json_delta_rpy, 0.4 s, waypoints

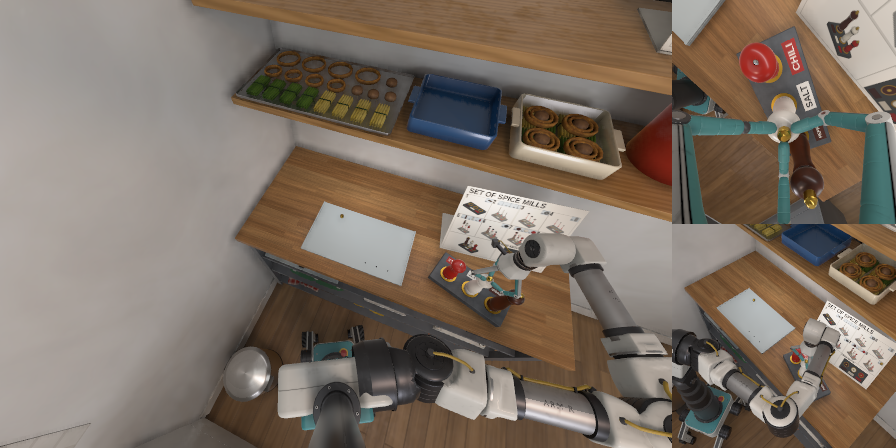R 255 -568 149, 0 0 -100, -15 -99 0, 22, tips 0 -18 168, 15 8 167, -15 9 168. Base. Camera 65 -18 1010, 48 -4 -87, -10 -100 -1

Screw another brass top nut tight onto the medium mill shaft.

{"arm": {"position": {"x": 0.1, "y": 0.3, "z": -0.3}, "rotation": {"roll": 0.1, "pitch": -0.1, "yaw": 32.5}, "thumb": {"thumb_x": 0.0, "thumb_y": 0.4, "thumb_z": 0.0}, "index": {"index_x": -0.3, "index_y": 0.0, "index_z": -0.1}, "middle": {"middle_x": 0.2, "middle_y": -0.3, "middle_z": -0.1}}, "base": {"forward": -0.1, "left": -0.2, "turn_left": 0.0}}
